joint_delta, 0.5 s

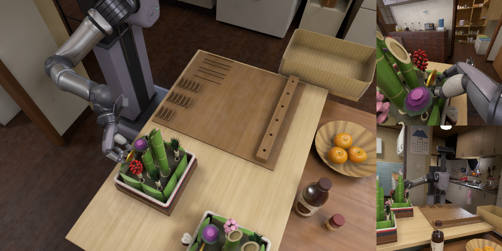R joints 132 127 62 114 33 57 -72, 382 -577 122, 78 -3 -62, -5 -100 -1, 4, tips 13 26 105, 13 48 106, 5 38 53, -9 36 47. Torso joints 693. Base. Camera 733 -823 851, -29 48 -83, 89 46 -4

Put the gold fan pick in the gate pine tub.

R500500499500500500500509t500495500i499509500m500499504r500498504 B500500500
